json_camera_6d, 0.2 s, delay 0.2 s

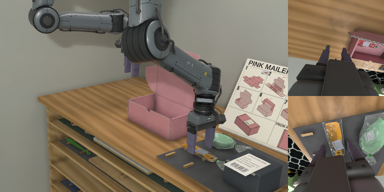R 185 167 1254, -4 95 32, 79 -17 59, 72. L -54 -105 1613, -7 93 37, 64 32 -69, 40. Base. Camera 603, 4 -94 -33
{"right": {"position": [0.185, 0.167, 1.254], "rotation": [-0.614, -0.280, 0.738, 0.788, -0.168, 0.592], "gripper": 0.072}, "left": {"position": [-0.054, -0.105, 1.613], "rotation": [0.764, -0.186, 0.618, 0.642, 0.324, -0.695], "gripper": 0.040}, "base": [0.000, 0.000, 0.000]}

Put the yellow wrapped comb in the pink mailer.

{"right": {"position": [0.185, 0.180, 1.259], "rotation": [-0.614, -0.282, 0.737, 0.788, -0.171, 0.591], "gripper": 0.064}, "left": {"position": [-0.054, -0.105, 1.613], "rotation": [0.763, -0.187, 0.619, 0.643, 0.325, -0.694], "gripper": 0.040}, "base": [0.000, 0.000, 0.000]}
